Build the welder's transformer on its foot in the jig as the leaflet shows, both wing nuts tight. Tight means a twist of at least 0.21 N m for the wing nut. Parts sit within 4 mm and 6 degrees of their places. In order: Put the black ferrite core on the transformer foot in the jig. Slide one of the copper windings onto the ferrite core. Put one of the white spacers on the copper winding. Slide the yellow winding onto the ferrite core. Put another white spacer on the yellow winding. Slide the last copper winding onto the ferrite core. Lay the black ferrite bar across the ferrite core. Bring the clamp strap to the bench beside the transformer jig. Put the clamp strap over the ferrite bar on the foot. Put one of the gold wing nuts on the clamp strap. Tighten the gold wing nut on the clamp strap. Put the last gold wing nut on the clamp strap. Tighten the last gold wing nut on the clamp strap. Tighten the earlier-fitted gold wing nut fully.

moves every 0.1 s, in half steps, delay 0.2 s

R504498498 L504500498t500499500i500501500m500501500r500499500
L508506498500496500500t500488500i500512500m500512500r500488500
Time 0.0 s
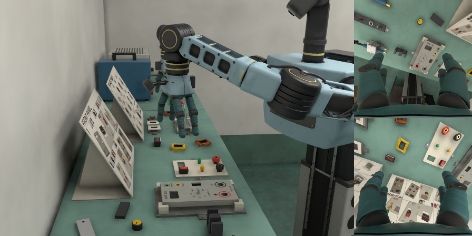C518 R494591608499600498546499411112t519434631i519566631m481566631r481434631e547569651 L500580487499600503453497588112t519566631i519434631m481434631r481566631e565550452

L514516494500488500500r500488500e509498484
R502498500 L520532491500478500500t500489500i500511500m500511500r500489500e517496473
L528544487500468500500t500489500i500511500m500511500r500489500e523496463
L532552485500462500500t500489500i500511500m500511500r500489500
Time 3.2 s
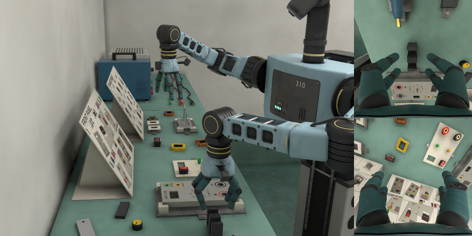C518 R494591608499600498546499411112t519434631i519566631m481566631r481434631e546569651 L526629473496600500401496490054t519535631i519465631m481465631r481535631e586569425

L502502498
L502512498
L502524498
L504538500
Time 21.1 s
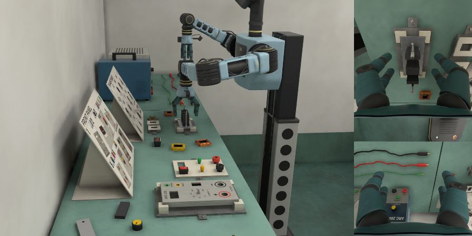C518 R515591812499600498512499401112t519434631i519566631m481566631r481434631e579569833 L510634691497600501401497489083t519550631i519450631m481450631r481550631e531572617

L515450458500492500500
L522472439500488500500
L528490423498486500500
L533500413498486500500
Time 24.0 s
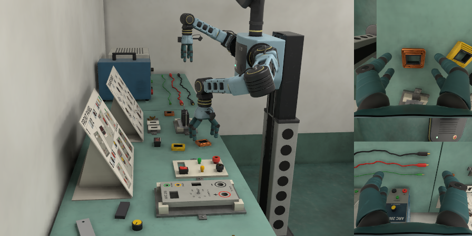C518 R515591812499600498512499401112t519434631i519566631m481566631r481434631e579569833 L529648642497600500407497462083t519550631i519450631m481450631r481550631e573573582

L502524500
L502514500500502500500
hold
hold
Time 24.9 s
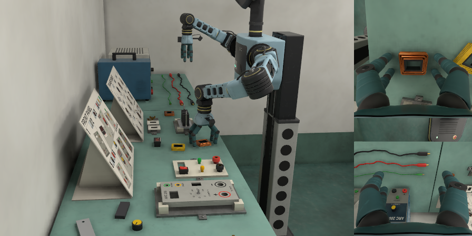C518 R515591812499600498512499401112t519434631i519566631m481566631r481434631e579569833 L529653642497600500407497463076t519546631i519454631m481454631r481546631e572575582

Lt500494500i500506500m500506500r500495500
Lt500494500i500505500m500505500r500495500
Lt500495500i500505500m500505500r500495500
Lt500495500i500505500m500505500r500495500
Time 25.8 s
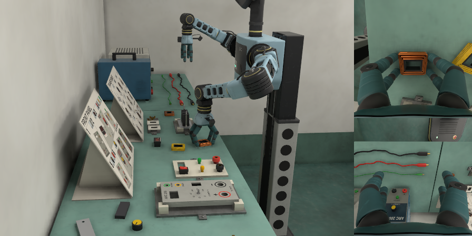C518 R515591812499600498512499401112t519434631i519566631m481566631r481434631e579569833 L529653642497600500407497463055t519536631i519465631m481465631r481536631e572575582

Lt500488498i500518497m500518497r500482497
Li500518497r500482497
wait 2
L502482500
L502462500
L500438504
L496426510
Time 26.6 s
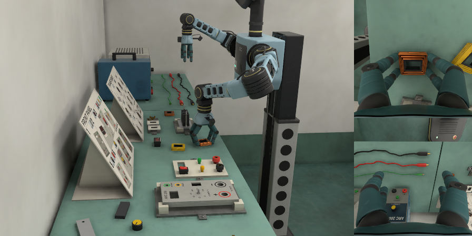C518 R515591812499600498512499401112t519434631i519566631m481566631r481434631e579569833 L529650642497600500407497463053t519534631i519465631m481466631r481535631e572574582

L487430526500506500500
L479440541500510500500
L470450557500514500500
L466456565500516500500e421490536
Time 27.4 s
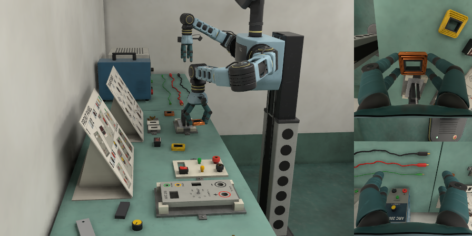C518 R515591812499600499512499401112t519434631i519566631m481566631r481434631e579569833 L520632657497600500403497475053t519534631i519465631m481466631r481535631e556570589

L466460571502518502500
L468462571502516502500
L474470575500512500500
L479478579500508500500
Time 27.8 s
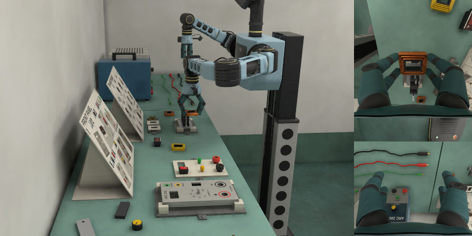C518 R515591812499600499512499401112t519434631i519566631m481566631r481434631e579569833 L514626669497600501401497485053t519534631i519465631m481466631r481535631e544568599

L485486584
L491494586
L493500584
L494508576
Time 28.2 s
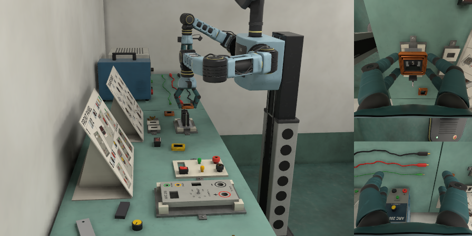C518 R515591812499600499512499401112t519434631i519566631m481566631r481434631e579569833 L510623684497600500401497489053t519534631i519465631m481466631r481535631e534568611

L496528558
L499546536e487516534
L499552518
L502544504
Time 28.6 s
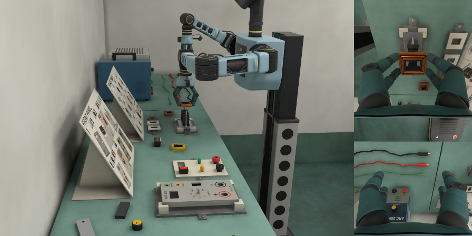C518 R515591812499600498512499401112t519434631i519566631m481566631r481434631e579569833 L509627695497600500401497489053t519534631i519465631m481466631r481535631e529570621

L504528498
hold
L502502498
hold
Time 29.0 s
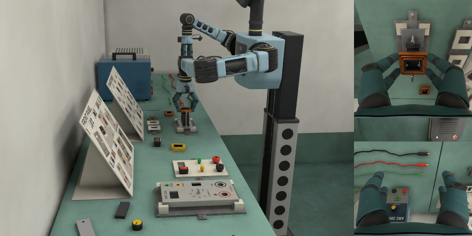C518 R515591812499600498512499401112t519434631i519566631m481566631r481434631e580568833 L509633696497600500401497489053t519534631i519465631m481466631r481535631e529572622

hold
hold
hold
hold
L502498496
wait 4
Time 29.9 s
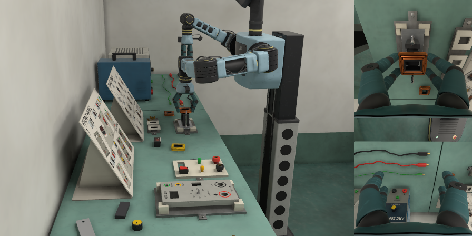C518 R515591812499600498512499401112t519434631i519566631m481566631r481434631e580568833 L509633696497600501401497489053t519534631i519465631m481466631r481535631e529572622

L504500498
L504502496500502500500
L504506496
L504510496
L504512498
L502512498
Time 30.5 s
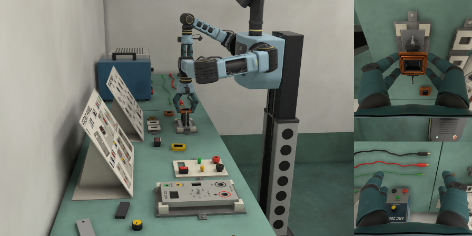C518 R515591812499600498512499401112t519434631i519566631m481566631r481434631e580568833 L509634696497600500401497490053t519534631i519465631m481466631r481535631e529572622

L502512498
L502512498
L502512498
L502512498
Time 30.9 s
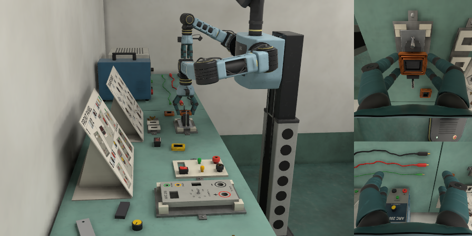C518 R515591812499600498512499401112t519434631i519566631m481566631r481434631e580568833 L509637696497600501401497490053t519534631i519465631m481466631r481535631e529573622

L502512498
L502512498
L502512498
L502512498
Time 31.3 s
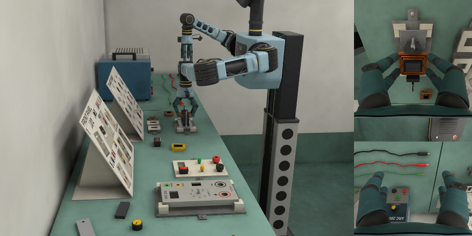C518 R515591812499600498512499401112t519434631i519566631m481566631r481434631e580568833 L509639696497600500401497490053t519534631i519465631m481466631r481535631e530575622

L504512498
L502512498
L502512498
L502510498
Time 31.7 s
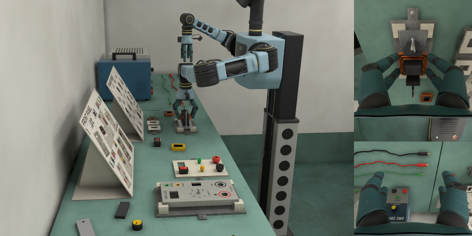C518 R515591812499600498512499401112t519434631i519566631m481566631r481434631e580568833 L509641696497600501401497490053t519534631i519465631m481466631r481535631e530576622

L502510498
L502512500
L502512500
L504512498
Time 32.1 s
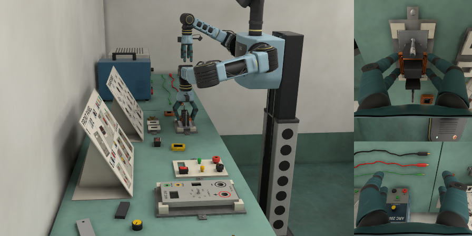C518 R515591812499600498512499401112t519434631i519566631m481566631r481434631e580568833 L509643696497600500401497490053t519534631i519465631m481466631r481535631e530577623

L504512498
L502512498
L502510498
L502498498
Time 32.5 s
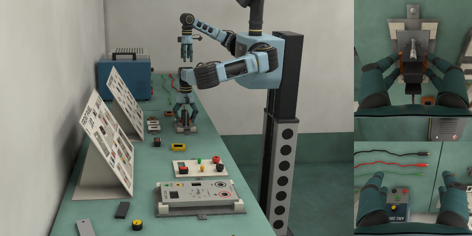C518 R515591812499600498512499401112t519434631i519566631m481566631r481434631e580568833 L510646696497600501401497490052t519534630i519465631m481466631r481535631e530578623

hold
hold
hold
hold
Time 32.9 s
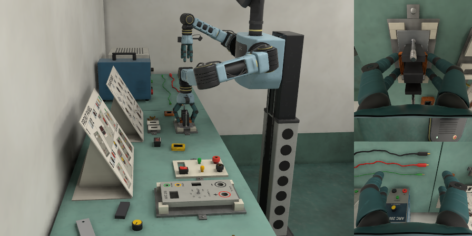C518 R515591812499600498512499401112t519434631i519566631m481566631r481434631e580568833 L509645696497600501401497490052t519534630i519466631m481466631r481535631e530578623

hold
Lt500494499i500511498m500511498r500490498
Lt500499500i500502500m500502500r500498500
Lt500502500i500498500m500498500r500502500
Lt500504500i500496500m500496500r500504500
Lt500507500i500492500m500492500r500507500
Lt500508500i500492500m500492500r500508500
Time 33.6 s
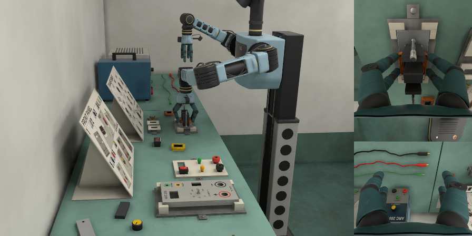C518 R515591812499600498512499401112t519434631i519566631m481566631r481434631e580568833 L510645696497600501401497490056t519536631i519464631m481464631r481537631e530578623

Lt500505500i500495500r500505500
Lm500498500
hold
hold
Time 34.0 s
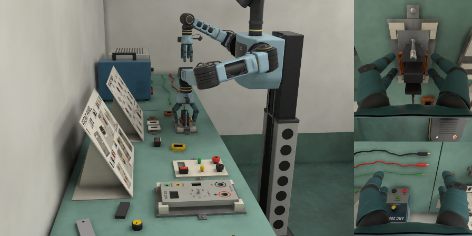C518 R515591812499600498512499401112t519434631i519566631m481566631r481434631e580568833 L510645696497600500401497490071t519544631i519457631m481457631r481543631e530578623

L502482498
L502462498
L502438498
L502424496
L498418496
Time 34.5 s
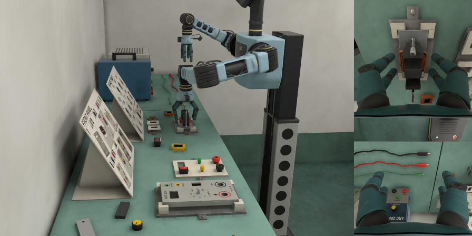C518 R515591812499600498512499401112t519434631i519566631m481566631r481434631e580568833 L510640696497600501401497490071t519544631i519457631m481457631r481543631e530575622

L492422494
L472444487500500500500
L451466478
L433488472
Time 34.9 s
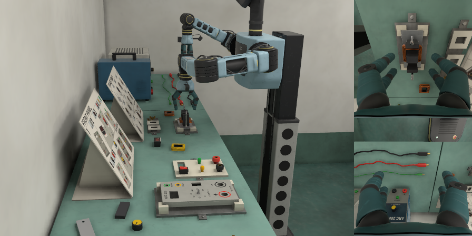C518 R515591812499600498512499401112t519434631i519566631m481566631r481434631e580568833 L507627694497600501401497490071t519544631i519457631m481457631r481544631e529570621

L423500468
L419506465
L419508465500498502500
L419508465
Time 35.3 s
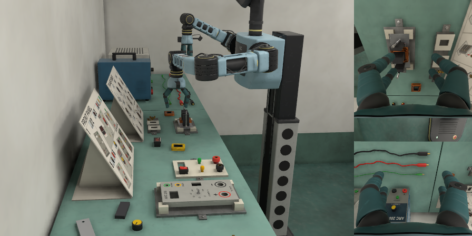C518 R515591812499600498512499401112t519434631i519566631m481566631r481434631e580568833 L495626690497600501401497490071t519544631i519457631m481457631r481544631e529569621

L421512467
L429524472
L441540476
L454560485
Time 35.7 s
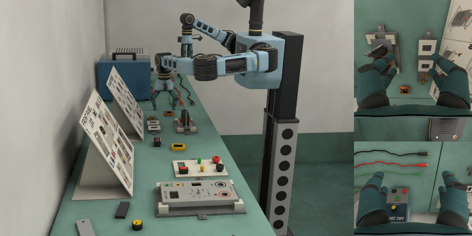C518 R515591812499600498512499401112t519434631i519566631m481566631r481434631e580568833 L481628685497600501401498489071t519544631i519457631m481457631r481544631e528570623

L466572491
L476566495
L486552498
L494530498
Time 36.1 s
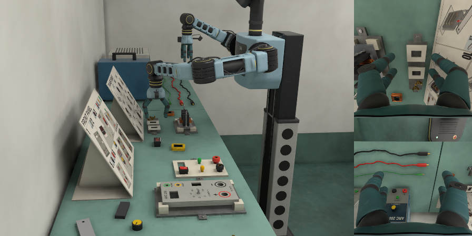C518 R515591812499600498512499401112t519434631i519566631m481566631r481434631e580568833 L474639683497600501401498489071t519544631i519457631m481457631r481544631e528574628

hold
hold
hold
L502506498
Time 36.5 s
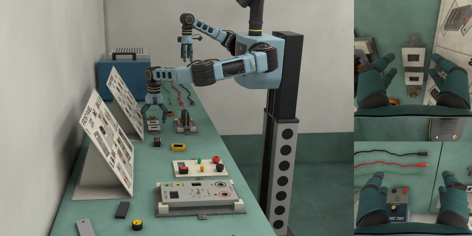C518 R515591812499600498512499401112t519434631i519566631m481566631r481434631e580568833 L473643683497600501401497489071t519544631i519457631m481457631r481544631e528576629

L502514498
L502522498
L502528498
L502532500
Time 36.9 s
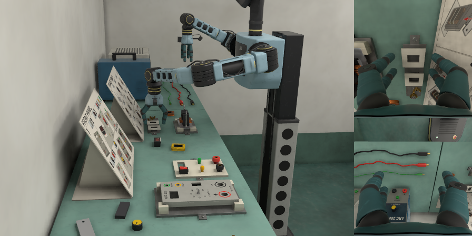C518 R515591812499600498512499401112t519434631i519566631m481566631r481434631e580568833 L473646683497600501401497489071t519544631i519457631m481457631r481544631e528577629

L502532500
L502526500
L502518498498500500500
L502510498
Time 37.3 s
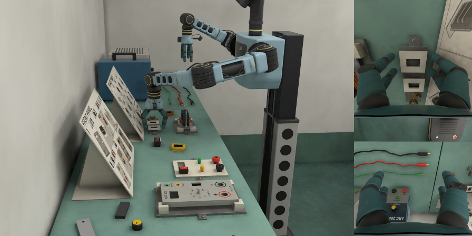C518 R515591812499600498512499401112t519434631i519566631m481566631r481434631e580568833 L473650683497600501401497489071t519544631i519457631m481457631r481544631e528580630

hold
hold
hold
Lt500494501i500505500m500505500r500495500
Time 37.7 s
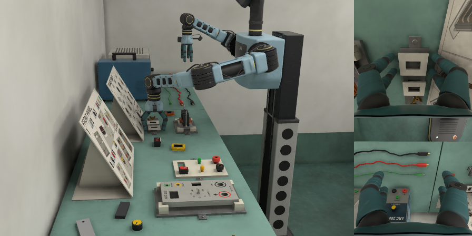C518 R515591812499600498512499401112t519434631i519566631m481566631r481434631e580568833 L473652683497600500401497489071t519544631i519457631m481457631r481544631e528580631

hold
Lt500494500i500505500m500505500r500495500
Lt500495500i500505500m500505500r500495500
Lt500495500i500505500m500505500r500495500
Lt500495500i500505500m500505500r500495500
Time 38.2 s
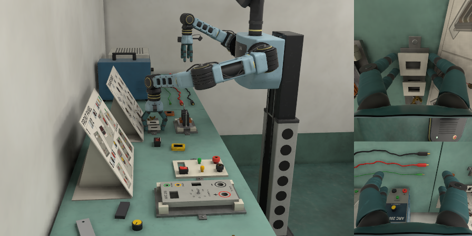C518 R515591812499600498512499401112t519434631i519566631m481566631r481434631e580568833 L473652683497600500401497489059t519537631i519462631m481462631r481538631e528580631

Lt500500499i500501500m500505500r500495500
Lt500498500i500503500m500503500r500497500
Lt500494499i500509499m500508499r500492499
Lt500491499i500513498m500512498r500488498
Lm500513498
hold
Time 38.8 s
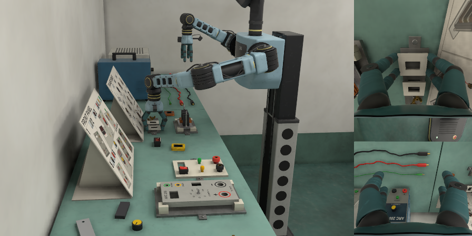C518 R515591812499600498512499401112t519434631i519566631m481566631r481434631e580568833 L473652683497600500401497489053t519534631i519464631m481465631r481535631e528580631

hold
L502484498
L504468498
L506450500
L512440504
L520438511
L529442519
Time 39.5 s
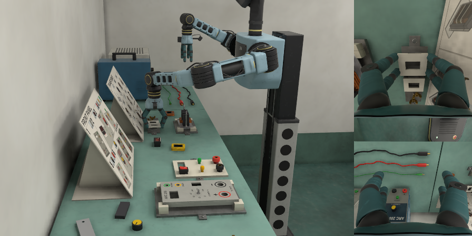C518 R515591812499600498512499401112t519434631i519566631m481566631r481434631e580568833 L473646683496600500401496489053t519534631i519464631m481465631r481535631e528577629

L537444525
L545448529500502500500
L547450530
L549452530
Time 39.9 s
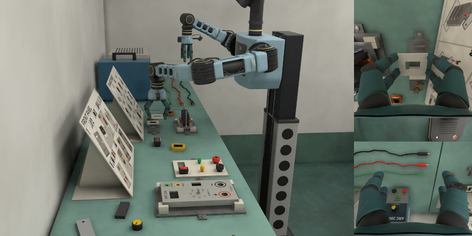C518 R515591812499600498512499401112t519434631i519566631m481566631r481434631e580568833 L478636686496600500401496489053t519534631i519464631m481465631r481535631e527573627

L551458528502502498500
L555464524
L562476516
L570488510
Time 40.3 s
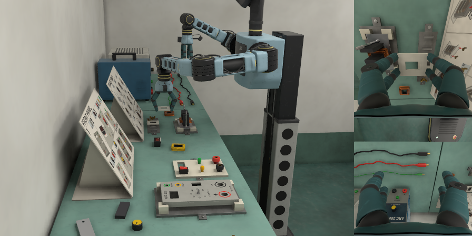C518 R515591812499600498512499401112t519434631i519566631m481566631r481434631e580568833 L486628692496600500401496490053t519534631i519464631m481465631r481535631e527570626

L574496508
L574500506
L574502506e504496488
L570506506
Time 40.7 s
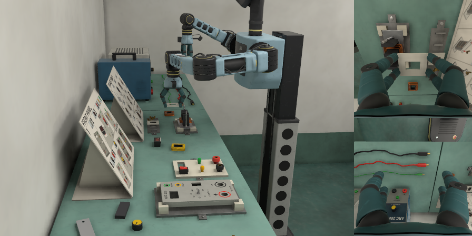C518 R515591812499600498512499401112t519434631i519566631m481566631r481434631e580568833 L499626694496600501401496490053t519534631i519465631m481465631r481535631e529570623

L556520504
L538534501
L522540501
L510534500
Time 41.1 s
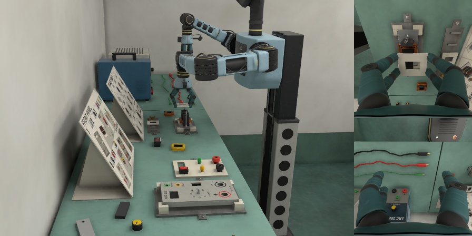C518 R515591812499600498512499401112t519434631i519566631m481566631r481434631e580568833 L508628695496600501401496490053t519534631i519465631m481465631r481535631e529570621

L504520498
L502510498
hold
hold
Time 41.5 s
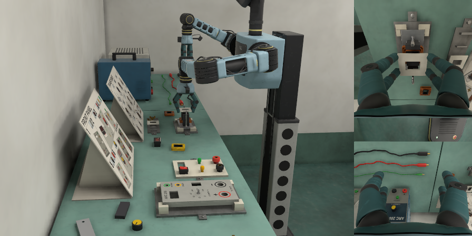C518 R515591812499600498512499401112t519434631i519566631m481566631r481434631e580568833 L509634695497600500401497490053t519534631i519465631m481465631r481535631e529572622

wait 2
L502500498
L502504496
L502508496
L502510498
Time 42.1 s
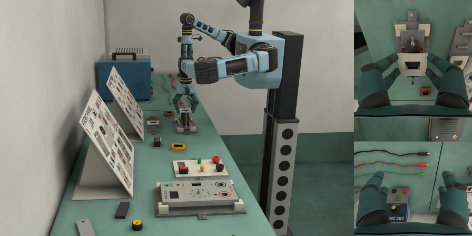C518 R515591812499600498512499401112t519434631i519566631m481566631r481434631e580568833 L509634695497600500401497490053t519534631i519465631m481465631r481535631e529573622

L502510500
L502512500
L502512498
L502512498
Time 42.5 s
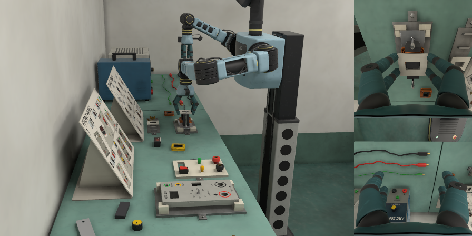C518 R515591812499600498512499401112t519434631i519566631m481566631r481434631e580568833 L509636695497600500401497490053t519534631i519465631m481465631r481535631e530574622

L502512498
L502512498
L502514498
L502514498
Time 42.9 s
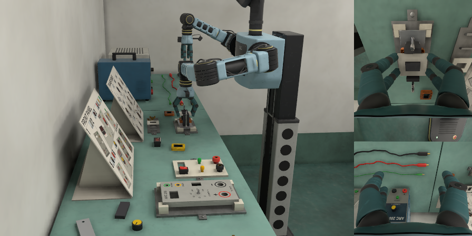C518 R515591812499600498512499401112t519434631i519566631m481566631r481434631e580568833 L509639695497600500401497490053t519534631i519465631m481465631r481535631e530575622

L502512498
L502512498
L502512498
L502512498
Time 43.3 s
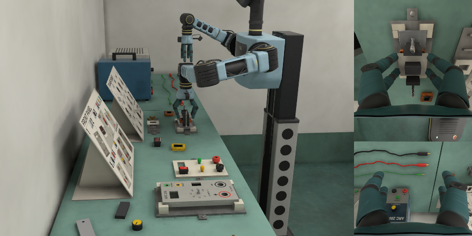C518 R515591812499600498512499401112t519434631i519566631m481566631r481434631e580568833 L509641695497600500401497490053t519534631i519465631m481465631r481535631e530576622

L502512498
L502512498
L502512498
L502512498
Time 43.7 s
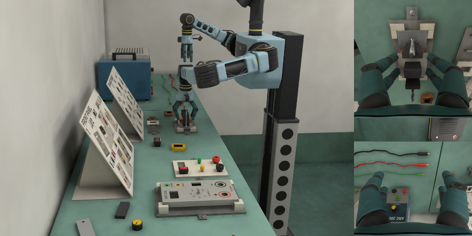C518 R515591812499600498512499401112t519434631i519566631m481566631r481434631e580568833 L509643695497600500401497490053t519534631i519465631m481465631r481535631e530577622

L502510498
L502508498
L502498498
hold
